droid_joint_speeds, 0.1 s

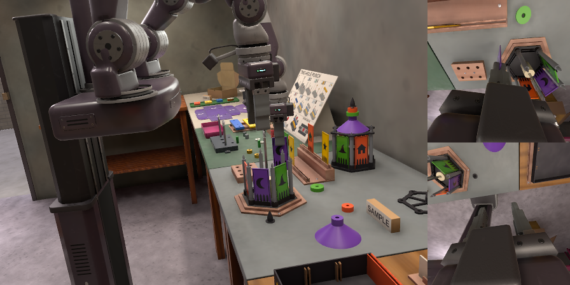R joints 8 2 33 119 0 26 -17, 333 -229 297, 0 0 -100, 14 -99 0, 52. L joints -12 42 28 94 -2 16 5, 430 112 146, 1 1 -100, -14 -99 -1, 1. Torso joints 856. Base. Camera 250 -988 475, -2 96 -27, 99 -1 -11

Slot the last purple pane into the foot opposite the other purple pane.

[0.00, 0.00, 0.00, 0.00, 0.00, 0.00, 0.00, 0.45, -0.35, -0.01, 0.11, 0.09, 0.03, -0.19, -0.42, 1.00, 0.000, 0.000, 0.000, 0.00]
